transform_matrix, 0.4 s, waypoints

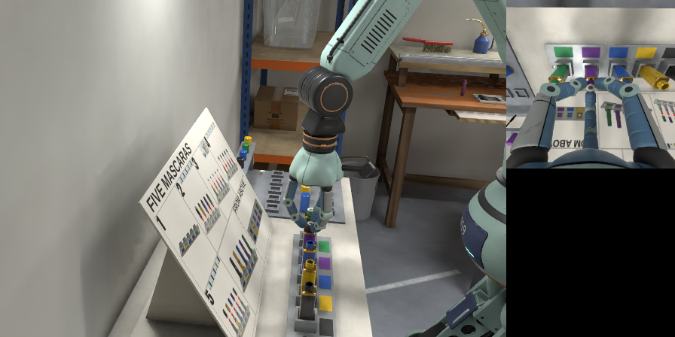R 410 159 95, 0 0 -100, 48 88 0, 14, tips 0 -15 147, 13 8 146, -13 7 146. Base. Camera 430 977 559, 10 -91 -41, -99 -13 4
matrix: -0.877 0.480 0.002 0.410 0.480 0.877 -0.004 0.159 -0.004 -0.003 -1.000 0.095; gripper: 0.014; thumb: 0.000 -0.015 0.147; index: 0.013 0.008 0.146; middle: -0.013 0.007 0.146
base: 0.000 0.000 0.000

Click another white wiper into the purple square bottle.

matrix: -0.877 0.480 0.002 0.410 0.480 0.877 -0.004 0.159 -0.004 -0.003 -1.000 0.097; gripper: 0.019; thumb: 0.000 -0.017 0.147; index: 0.015 0.009 0.147; middle: -0.015 0.009 0.146
